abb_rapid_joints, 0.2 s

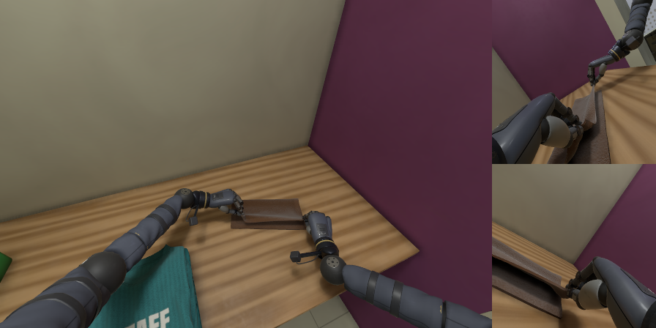R joints 19 47 -64 99 -52 -51 112, 549 -232 53, 65 2 -76, 76 -7 65, 0, tips 16 45 123, 23 52 126, 3 45 124, -13 47 121, -28 49 109. L joints 40 18 -47 50 117 -57 -88, 583 23 55, 2 -56 -83, -24 80 -55, 0, tips 19 -40 124, 22 -51 126, 4 -46 125, -13 -47 122, -28 -49 109. Torso joints 783. Base. Head 0 41. Camera 134 0 703, 75 0 -66, 0 -100 0
T_ROB_R: MoveAbsJ [19.0,47.2,-64.3,99.4,-52.0,-51.2,111.6], vmax, fine, tool0;
T_ROB_R: g_MoveTo 0.0;
T_ROB_R: Set_thumb [16.4,44.6,123.5];
T_ROB_R: Set_index [22.5,51.7,126.1];
T_ROB_R: Set_middle [3.3,44.8,124.3];
T_ROB_R: Set_ring [-12.7,46.7,121.4];
T_ROB_R: Set_little [-27.6,48.8,109.5];
T_ROB_L: MoveAbsJ [40.3,17.8,-46.8,50.4,117.1,-56.9,-88.0], vmax, fine, tool0;
T_ROB_L: g_MoveTo 0.0;
T_ROB_L: Set_thumb [19.0,-40.3,123.9];
T_ROB_L: Set_index [22.0,-51.4,126.0];
T_ROB_L: Set_middle [3.7,-45.5,125.1];
T_ROB_L: Set_ring [-13.0,-46.9,122.0];
T_ROB_L: Set_little [-27.6,-48.8,109.3];
Set_torso [782.9];
Set_base [0.0,0.0,0.0];
Set_head [0.0,41.4];

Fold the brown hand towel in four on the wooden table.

T_ROB_R: MoveAbsJ [17.0,46.3,-64.4,97.3,-57.4,-51.6,115.7], vmax, fine, tool0;
T_ROB_R: Set_thumb [20.6,80.8,101.1];
T_ROB_R: Set_index [17.5,25.6,112.8];
T_ROB_R: Set_middle [5.4,36.4,119.1];
T_ROB_R: Set_ring [-12.6,47.4,121.2];
T_ROB_R: Set_little [-27.9,49.5,109.4];
T_ROB_L: MoveAbsJ [39.0,17.3,-46.1,49.4,117.5,-58.0,-90.9], vmax, fine, tool0;
T_ROB_L: Set_thumb [20.3,-77.7,102.3];
T_ROB_L: Set_index [18.0,-26.5,113.3];
T_ROB_L: Set_middle [5.7,-35.2,118.3];
T_ROB_L: Set_ring [-13.0,-46.8,122.0];
T_ROB_L: Set_little [-27.5,-48.8,109.3];
